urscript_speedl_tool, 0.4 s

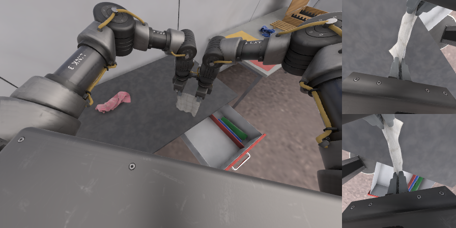R 161 527 401, -1 100 0, 37 1 93, 3. L 55 527 445, 1 100 0, -37 0 -93, 4. Base. Head 12 60. Camera 1522, 0 87 50, 100 0 0

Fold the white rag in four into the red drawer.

speedl(in_tool([0.000, 0.000, 0.000, 0.00, 0.00, 0.00]), a=5) # right
rq_move(255) # right
speedl(in_tool([0.000, 0.000, 0.000, 0.00, 0.00, 0.00]), a=5) # left
rq_move(254) # left
set_base([0.000, 0.000, -0.608])
set_head([0.00, 0.00])
